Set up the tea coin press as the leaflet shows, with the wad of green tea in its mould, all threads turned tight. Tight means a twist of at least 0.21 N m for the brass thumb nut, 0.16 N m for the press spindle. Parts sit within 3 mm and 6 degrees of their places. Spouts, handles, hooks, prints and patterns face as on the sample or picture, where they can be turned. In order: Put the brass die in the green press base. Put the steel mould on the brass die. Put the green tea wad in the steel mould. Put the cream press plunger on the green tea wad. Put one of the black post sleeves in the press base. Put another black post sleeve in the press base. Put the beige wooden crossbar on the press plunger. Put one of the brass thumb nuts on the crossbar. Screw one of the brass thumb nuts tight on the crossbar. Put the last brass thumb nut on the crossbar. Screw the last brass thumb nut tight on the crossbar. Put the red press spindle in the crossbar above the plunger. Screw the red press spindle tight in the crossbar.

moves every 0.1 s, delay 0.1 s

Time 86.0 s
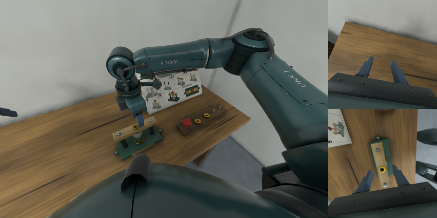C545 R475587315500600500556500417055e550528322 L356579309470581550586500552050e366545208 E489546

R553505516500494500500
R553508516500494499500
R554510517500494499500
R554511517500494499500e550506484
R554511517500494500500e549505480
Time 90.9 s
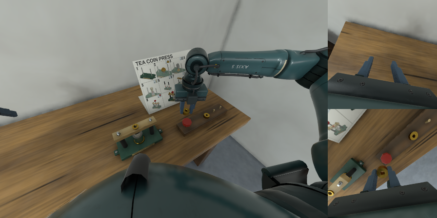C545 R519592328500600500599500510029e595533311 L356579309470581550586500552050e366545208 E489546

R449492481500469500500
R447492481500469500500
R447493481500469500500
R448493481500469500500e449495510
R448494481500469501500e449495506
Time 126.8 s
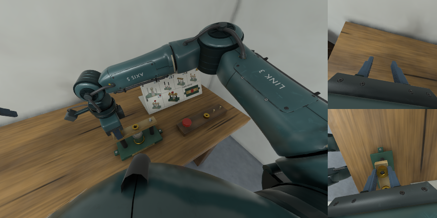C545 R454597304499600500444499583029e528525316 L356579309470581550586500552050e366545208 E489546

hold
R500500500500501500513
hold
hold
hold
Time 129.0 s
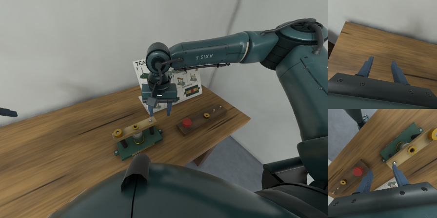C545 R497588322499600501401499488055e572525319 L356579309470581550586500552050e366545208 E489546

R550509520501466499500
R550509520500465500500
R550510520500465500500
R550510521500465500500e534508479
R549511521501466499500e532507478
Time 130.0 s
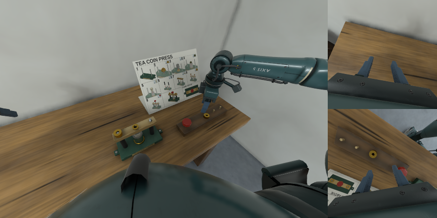C545 R548599344498600500477500403055e610536300 L356579309470581550586500552050e366545208 E489546

R518524507500478499500
R508522503500484499500
R502516501500489500500
R499508500
R500503500500498500500
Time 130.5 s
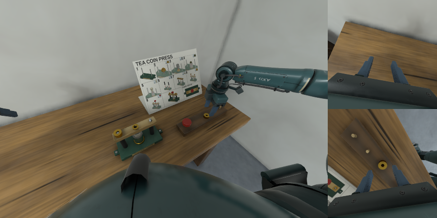C545 R556610347498600500512500401055e612540298 L356579309470581550586500552050e366545207 E489546

hold
hold
R500505500500500500490
R500512499
R500517499
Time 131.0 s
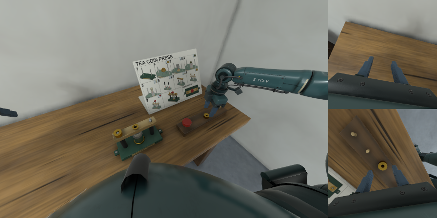C545 R556611347498600500514500401050e612541298 L356579309470581550586500552050e366545208 E489546

R501519500
R500515500
R500511500
R500507500
R500504500
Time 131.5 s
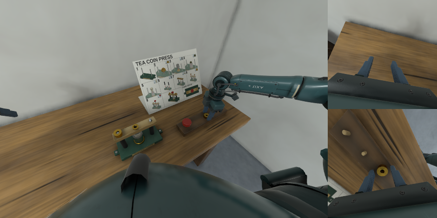C545 R556619347498600500514500401045e611544299 L356579309470581550586500552050e366545208 E489546

hold
hold
R500500500500500500460
R500500500500500500460
R500500500500500500460
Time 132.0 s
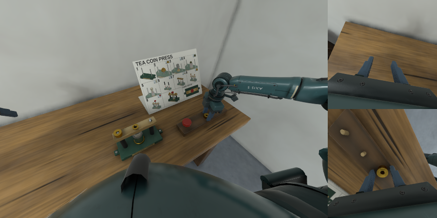C545 R556620347498600500514500401038e611544299 L356579309470581550586500552050e366545208 E489546

R500500500500500500467
hold
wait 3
R500493500
R499485499500498500500e502492499
R494478498501490500500e499489500
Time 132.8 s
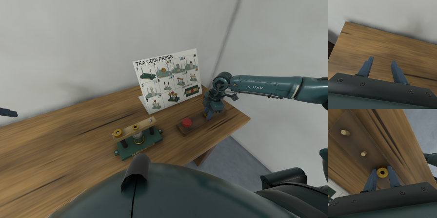C545 R556619347498600500514500401029e611544298 L356579309470581550586500552050e366545207 E489546

R488477496500479499500
R474477491500466499500
R462478488500457499500
R455479485500452499500
R453480484500451500500
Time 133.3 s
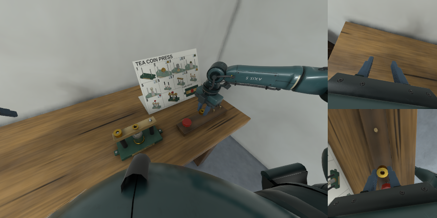C545 R544607343500600500563500422029e608539302 L356579309470581550586500552050e366545208 E489546

R451481483500450500500e473490521
R450481483500449500500e468488522
R451481484500450500500e465488521
R451481484500449500500e465490519
R451480484501449500500e461492518
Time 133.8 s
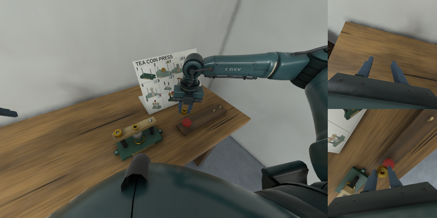C545 R519597334500600500600500501029e593534312 L356579309470581550586500552050e366545208 E489546

R451481484501449500500e460491516
R451482483500450500500e457492514
R452482484500451501500e458492511
R457483485500456501500
R463485488500462501500
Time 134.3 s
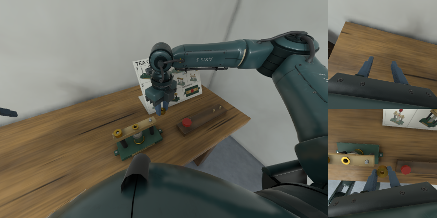C545 R494587325499600501561500579029e571530320 L356579309470581550586500552050e366545208 E489546

R474490492500473500500
R484494495500483500500
R492497497500491501500
hold
hold
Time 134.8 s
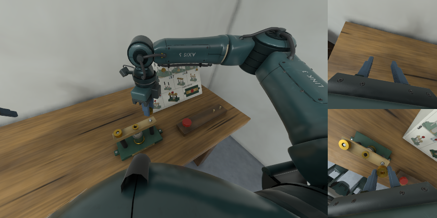C545 R483584321498600500528500596029e560528322 L356579309470581550586500552050e366545208 E489546

hold
R501506500
R501513500
R501518500500500499500
R501518500
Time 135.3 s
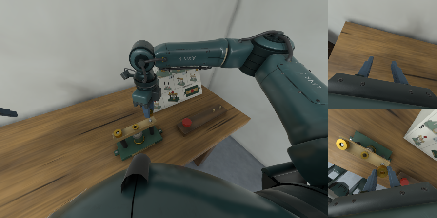C545 R484587321498600500528500596029e560530322 L356579309470581550586500552050e366545208 E489546

R501515500
R500511500
R500509501
R500508501
R500507500
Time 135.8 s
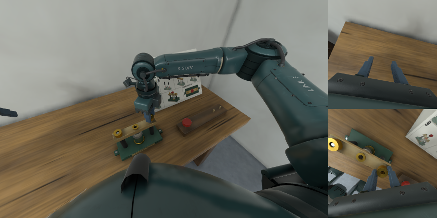C545 R484594321499600500528500596029e560533322 L356579309470581550586500552050e366545207 E489546

R501506500
R501505500
hold
hold
R502502500500523499500
R502502500500545500500e499494499
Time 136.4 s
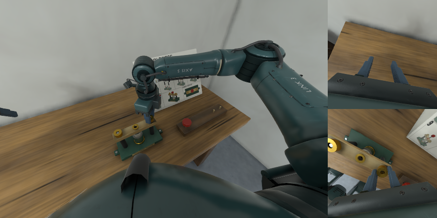C545 R484595321499600500528500596029e560535323 L356579309470581550586500552050e366545208 E489546

R502502500500555500500
R502502500499556500500
R502502500499556500500
R501502500499556500500
R501502500499556500500
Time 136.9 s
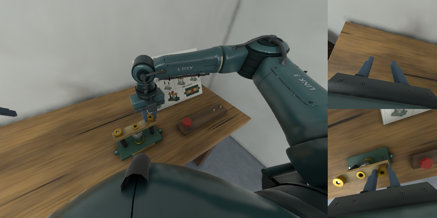C545 R484595321499600501593501538029e559532322 L356579309470581550586500552050e366545208 E489546

R502502500499556501500
R502502500499557501500
R502502500499557501500
R502502500499557501500e500494499
R502502500500557500500
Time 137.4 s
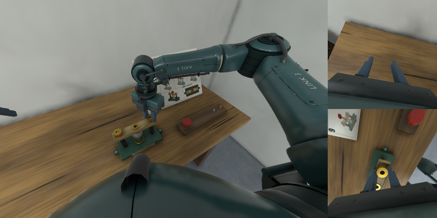C545 R484595321499600501582501443029e559531322 L356579309470581550586500552050e366545208 E489546

R502502500500556500500
R502502500500557500500
R502502500499557500500
R502502500499557500500
R501502500499556500500
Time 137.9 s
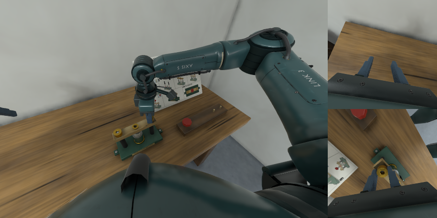C545 R484595321499600501495501400029e559528322 L356579309470581550586500552050e366545208 E489546

R501502500499556500500
R501502500499556500500
R501502500499556500500e499492499
R501502500499557501500
R501502500499557501500
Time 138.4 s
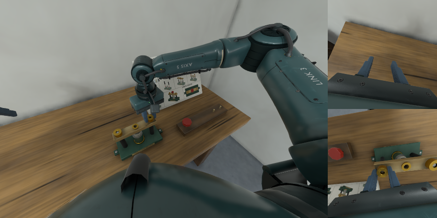C545 R484595321499600501414500449029e558526321 L356579309470581550586500552050e366545208 E489546

R501502500499556501500
R501502500499557501500
R501502500499557501500
R501502500499557501500e498492498
R501502500499557501500
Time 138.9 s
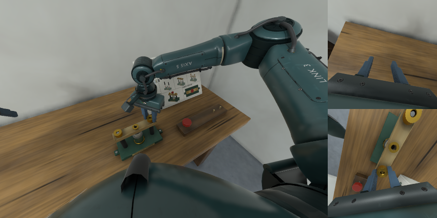C545 R484596322499600501411499545029e558523321 L356579309470581550586500552050e366545208 E489546

R501502500500552500500
R501502500500534500500
R501502500500514500500
hold
hold
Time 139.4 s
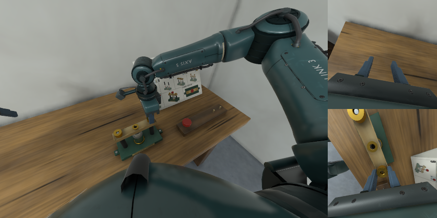C545 R484596322499600501461499592029e557520320 L356579309470581550586500552050e366545208 E489546

R501502500500500500510
hold
hold
hold
R500499500500496500500
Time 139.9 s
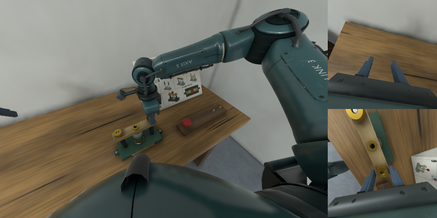C545 R484596321499600501461499592039e557520320 L356579309470581550586500552050e366545207 E489546

R500499500500477500500
R500500500500456500500
R500500500501444499500
R500500500501442499500
R500500500501442500500
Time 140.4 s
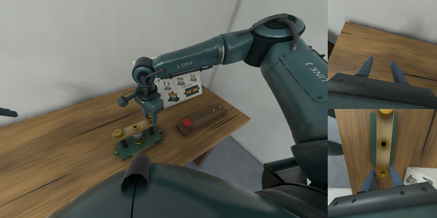C545 R484596321499600501420499561039e558523320 L356579309470581550586500552050e366545208 E489546

R500500501500441500500e502505501
R500500500500442499500
R500500500501442499500
R500500500501441500500
R500500500501441500500
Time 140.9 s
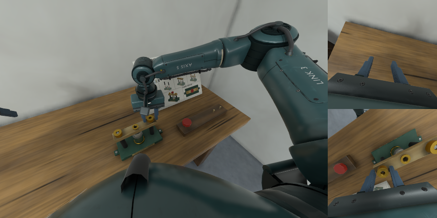C545 R484596321500600501408500462039e558526321 L356579309470581550586500552050e366545208 E489546

R500500500500441499500
R500500500500442499500
R500500500500442500500e501501500
R501500500501442500500
R500499500501442500500
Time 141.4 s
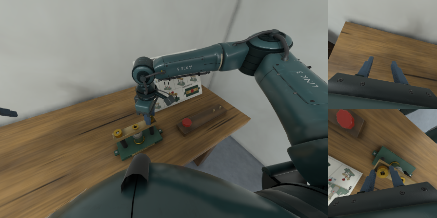C545 R484596321499600500487500401039e559529322 L356579309470581550586500552050e366545208 E489546

R500500500500442499500
R500500500500442499500
R500500500501441500500
R500500500501441500500
R500500500501442499500
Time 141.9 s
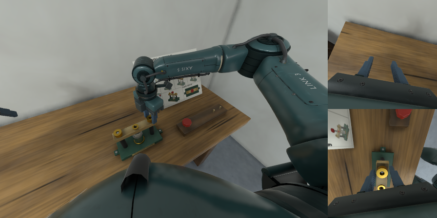C545 R484596321499600501580501440039e559531322 L356579309470581550586500552050e366545208 E489546

R500500500500442499500e499500500
R500500500500442499500
R500499500500442499500
R500499500500446500500
R500500500500465500500
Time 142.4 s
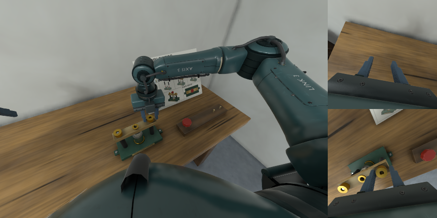C545 R484596321499600501592500539039e559532322 L356579309470581550586500552050e366545208 E489546

R500500500500486500500
hold
R500500500500500500461
hold
hold
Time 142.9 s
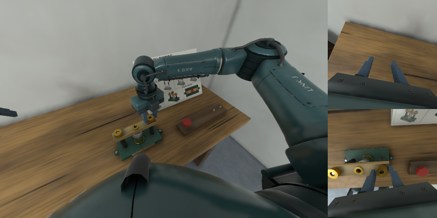C545 R484595321499600500576500565033e560533322 L356579309470581550586500552050e366545208 E489546

hold
R501500501500504500500
R501500501500523500500
R501500501500545500500
R501500501500557500500
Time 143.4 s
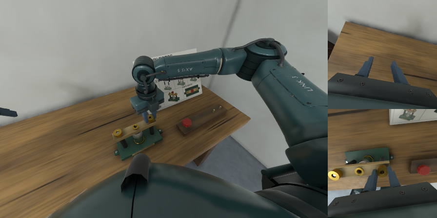C545 R484595321499600500583501556029e560533322 L356579309470581550586500552050e366545208 E489546

R501500501500559500500e499493499
R501500501500560500500
R501500501500559501500
R502500501500559501500
R502500501499560501500
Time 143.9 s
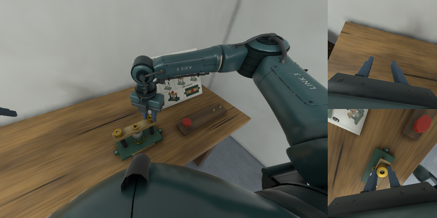C545 R484595321499600501591501458029e559531322 L356579309470581550586500552050e366545208 E489546

R502500501499559501500
R502501501500559500500e500493499
R502501501500560500500
R502500501500560500500
R502500500500560500500
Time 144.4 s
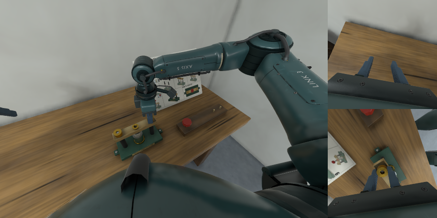C545 R483595321499600501510501400028e559529322 L356579309470581550586500552050e366545208 E489546

R502500500499559500500
R502500500499559500500
R502500500499560500500e499492499
R502500500499560500500
R502500500499560500500
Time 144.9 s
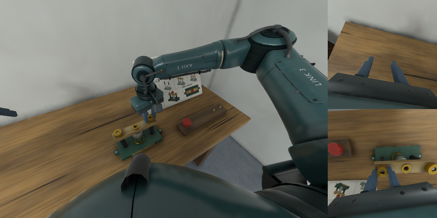C545 R484596322499600501419500442028e559527321 L356579309470581550586500552050e366545208 E489546

R501500500499559501500
R501500499499559501500
R501500499499559501500e499490497
R501500499499560501500
R501500500499560501500
